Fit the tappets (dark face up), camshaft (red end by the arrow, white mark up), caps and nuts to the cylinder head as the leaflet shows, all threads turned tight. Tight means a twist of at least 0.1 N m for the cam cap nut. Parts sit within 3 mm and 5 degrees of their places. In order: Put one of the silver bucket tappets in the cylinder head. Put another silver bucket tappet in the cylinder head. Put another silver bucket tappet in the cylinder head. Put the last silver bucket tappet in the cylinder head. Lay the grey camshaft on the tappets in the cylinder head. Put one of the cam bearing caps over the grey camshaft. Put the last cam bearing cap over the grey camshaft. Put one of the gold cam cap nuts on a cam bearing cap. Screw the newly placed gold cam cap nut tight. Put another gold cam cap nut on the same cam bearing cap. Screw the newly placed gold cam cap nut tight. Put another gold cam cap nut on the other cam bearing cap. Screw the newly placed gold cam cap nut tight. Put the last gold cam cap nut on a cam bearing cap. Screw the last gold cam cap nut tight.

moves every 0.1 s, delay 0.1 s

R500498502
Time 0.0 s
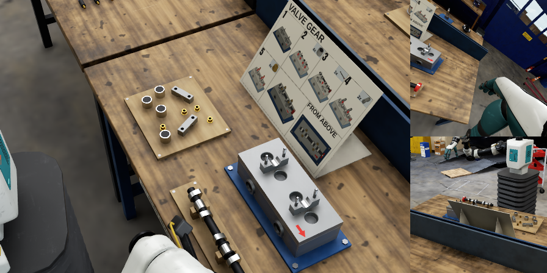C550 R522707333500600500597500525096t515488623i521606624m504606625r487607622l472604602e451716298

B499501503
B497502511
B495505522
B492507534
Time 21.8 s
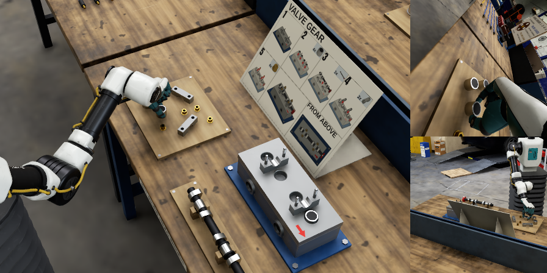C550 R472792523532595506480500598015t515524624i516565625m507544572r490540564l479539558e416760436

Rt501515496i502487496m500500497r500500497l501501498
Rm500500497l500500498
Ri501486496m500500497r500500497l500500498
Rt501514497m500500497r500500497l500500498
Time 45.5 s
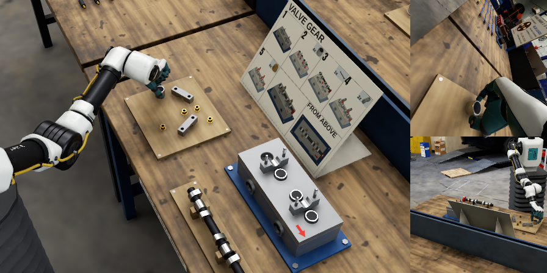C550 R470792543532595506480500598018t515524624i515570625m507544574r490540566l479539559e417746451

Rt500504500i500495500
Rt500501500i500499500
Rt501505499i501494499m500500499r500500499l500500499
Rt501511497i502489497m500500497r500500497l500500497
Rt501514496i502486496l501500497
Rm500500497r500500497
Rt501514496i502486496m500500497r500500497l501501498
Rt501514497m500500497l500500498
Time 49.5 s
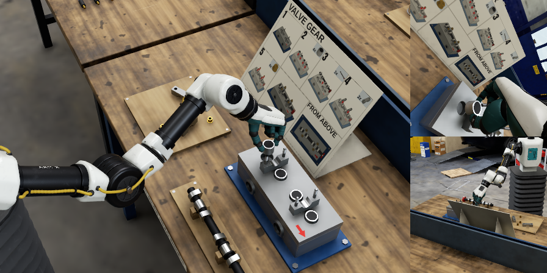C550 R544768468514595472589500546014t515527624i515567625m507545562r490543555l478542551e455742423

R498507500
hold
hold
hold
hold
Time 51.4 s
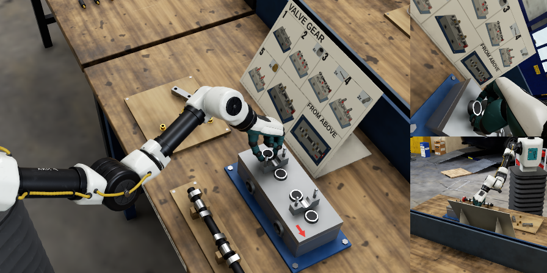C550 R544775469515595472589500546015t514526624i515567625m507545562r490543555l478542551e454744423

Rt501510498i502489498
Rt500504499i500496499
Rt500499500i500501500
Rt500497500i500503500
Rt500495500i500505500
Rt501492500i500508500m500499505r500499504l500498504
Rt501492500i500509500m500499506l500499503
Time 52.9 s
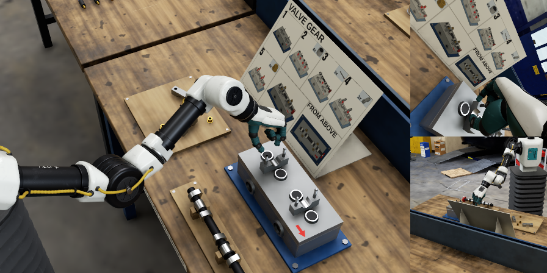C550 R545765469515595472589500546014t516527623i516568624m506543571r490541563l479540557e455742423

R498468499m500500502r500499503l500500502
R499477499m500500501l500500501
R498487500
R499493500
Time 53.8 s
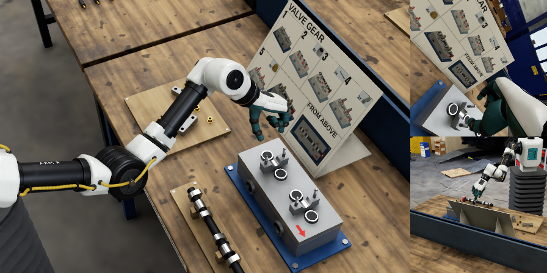C550 R545754468515595472589500546026t515518624i515575625m506543574r490540566l479539559e458737426

B494497456
B493497446
B492497446
B493497455
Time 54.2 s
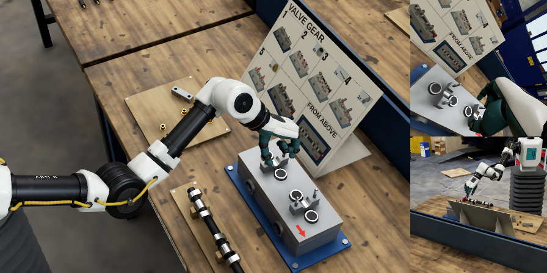C550 R551754440511595470594500533026t515518624i515576625m506543574r490540566l479539559e458737406

B496498473
hold
hold
hold
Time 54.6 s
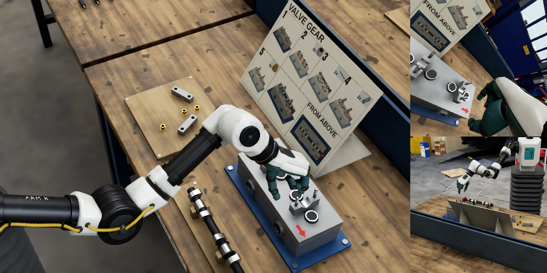C550 R551754424509595470596500527026t515518624i515575625m506543574r490540566l479539559e458737400

hold
hold
hold
hold
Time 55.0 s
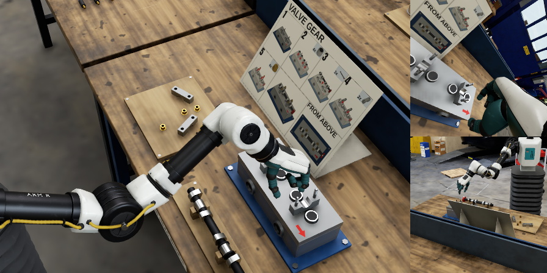C550 R552754425509595469596500527026t515518624i515575625m506543574r490540566l479539559e458737401

hold
hold
Rt500499500i500501500m500500501
Rt500493501i501506501m500499509
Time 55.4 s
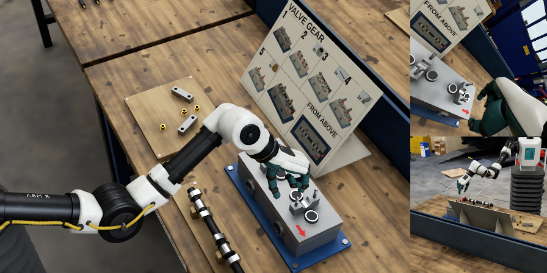C550 R552754426509595469596500527026t515518624i515576625m506543574r490540566l479539559e458737401

Rt500484501i504519501m498511532
R498498499t501476500i507525500m499540547
Rt501480499i506522498m500560539
Rt501486498i505511498m502552519
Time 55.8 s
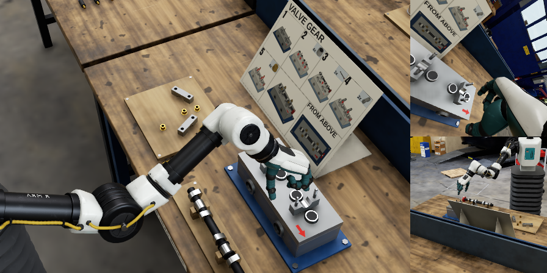C550 R552754425509595469596500527068t515499625i520598626m504565617r490540566l479539559e458737401

Rt500493498i503504499m502528503
Ri502502499m501510499
hold
R494498498501500500500t500514501i500488501m500489500
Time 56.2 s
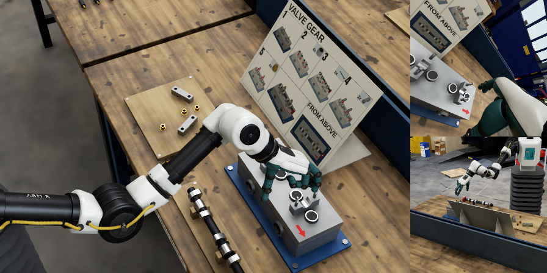C550 R552754425509595469596500527096t515489623i524605625m506605626r490540566l479539559e458737401

R486499496504500500500t500516501i500485501
R474501492508499499500t500514501i500486501m500488500
R463503488512499499500t500511500i500489500m500488500
R455507485515498499500t500513500i500489500m500488500
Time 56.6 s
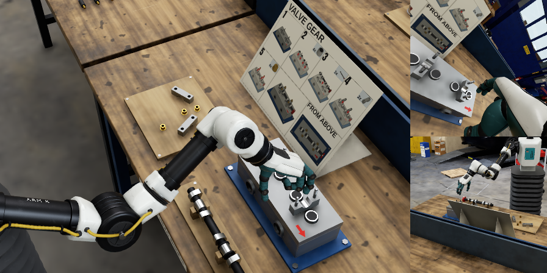C550 R548754424509596474596498527074t515503625i524591626m506594625r490540566l479539559e457742395

R453515485516498499500t500512500i500489500m500488500
R453523486517498499500t499500500i500501500m500499500
R457531488516498500500t500504499i500498499m500497499r500500499l500500499
R460535489516498500500t500502500i500497500m500495500r499500500l500499500
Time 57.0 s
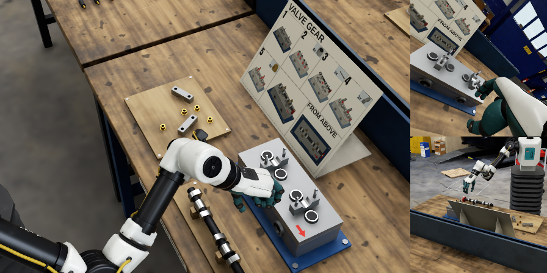C550 R531760419513599493595490528051t515515625i524580626m506582626r490540566l479539559e450751366

R462537490514498501500i500495500m500496500l500500499
R464534491511498501500m500497500l500500501
R471527494t500503500i500498500m500499500
R479517497503499500500t500509498i500496499m500496499r500501498l501500499
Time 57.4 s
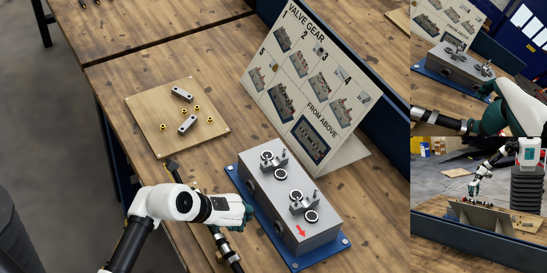C550 R515775415512598512595485529046t515517625i524577626m506578625r490540566l478539559e441743334

R488509499t500500499i500499500m500499500r501500500l501500500
Rt500497500i500501500
Rr500500501l500500501
R500499501
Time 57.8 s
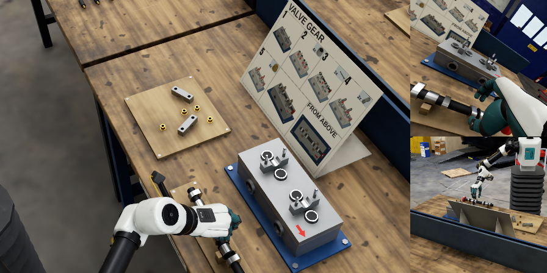C550 R511779414513598514594484529041t515520624i524575625m506576625r490540566l479539559e439742332

hold
R500502502
R500507503500501501500
R501513504
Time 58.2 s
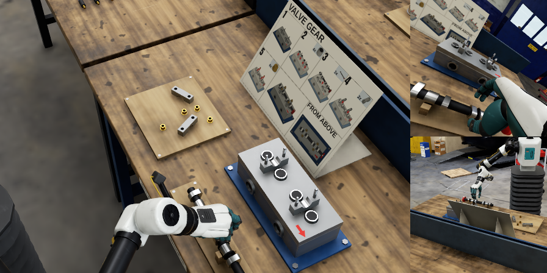C550 R511780415512598514595484529044t515517624i524576625m506577625r490540566l479539560e438744333

R501515504499500501500
R501515503
R501513503
R501511502
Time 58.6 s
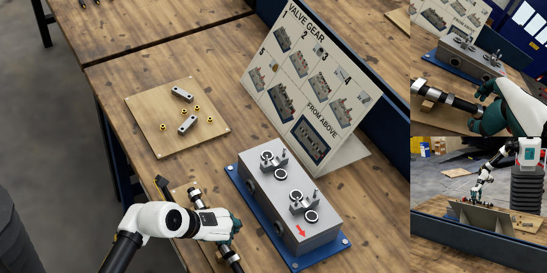C550 R512786416511599513595486529044t515517624i524576625m506577625r490540566l479539560e434751338

R501507502
R500505501
hold
hold
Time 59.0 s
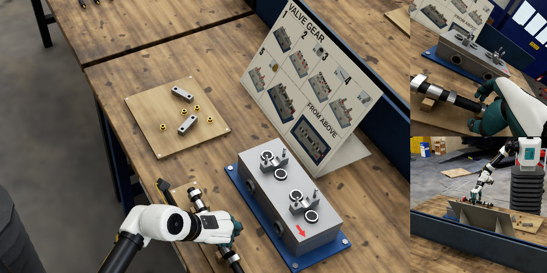C550 R512789416511599513595486529044t515517624i524576625m506577625r490540566l479539560e433754340

hold
Rt500505500i500495500m500495500
hold
Rt500505500i500495500m500495500
Rt500504500i500495500m500495500
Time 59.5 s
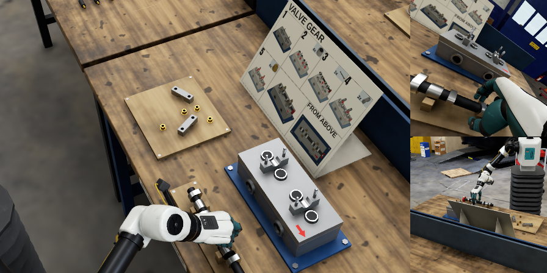C550 R512789416511599513595486529035t515522624i524571625m506572625r490540566l479539560e433754340

Rt500504500i500495500m500495500
Ri500495500m500499500
Rt500504500i500495500m500501500
Rt500504500i500495500
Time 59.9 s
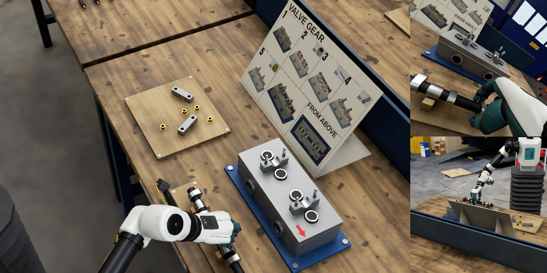C550 R512789416511599513595486529027t515526624i524565625m506571626r490540566l479539560e433754340

Rt500504500i500495500
Rt500504500i500495500
Rt499502500i500499500
Rt500507498i499496498m500495498r500500499l500500499
Rt501514495i498492497m500492497r500500497l501500497
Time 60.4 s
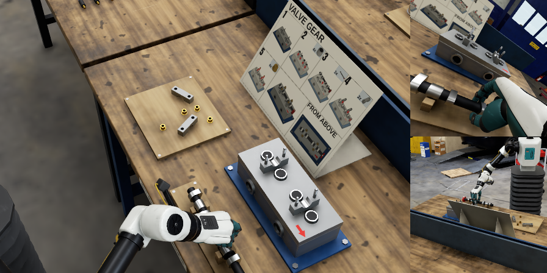C550 R512789416511599513595486529023t516529625i524562626m506571626r490540566l479539560e433754340

Rt501518494i498490497m499490497
R499498501t501518493i498489496m499490497r500500497
Rt501517494r500500497l501500497
Rt501518494m500490497
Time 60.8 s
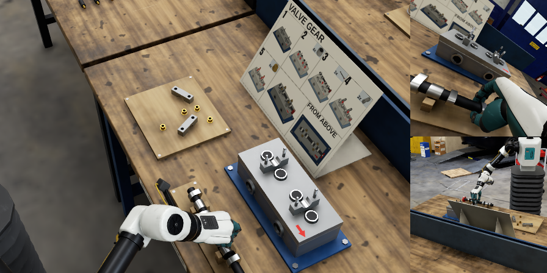C550 R512789416511599513595486529018t516532623i523561625m506569625r490540563l479539557e433754340

Rr500500497
Ri499490497r500500497l500500498
hold
hold
